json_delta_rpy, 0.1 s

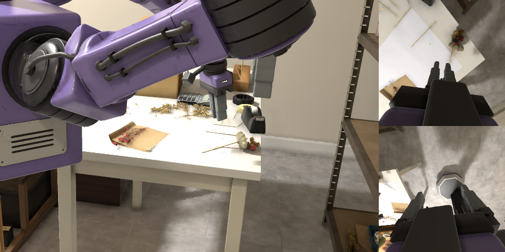R 410 -270 320, 0 0 -100, -68 -73 0, 94. L 661 104 97, 18 -7 -98, -17 -98 4, 15. Camera -194 -836 544, 58 73 -36, 79 -60 7

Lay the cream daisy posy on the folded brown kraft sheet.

{"left": {"position": {"x": 3.1, "y": -9.0, "z": 1.8}, "rotation": {"roll": -0.1, "pitch": -1.3, "yaw": -1.1}}}
